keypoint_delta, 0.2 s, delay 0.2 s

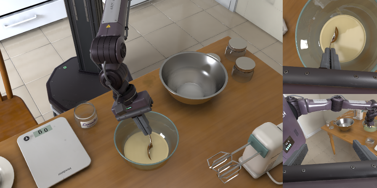R -505 449 1032, 95 30 -10, -14 9 -99, 110. L 8 788 554, 44 84 -30, -88 47 1, 1. Camera 1619, -1 75 66, 100 1 0

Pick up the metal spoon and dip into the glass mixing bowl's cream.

R500500500 L502501500472515504524489502
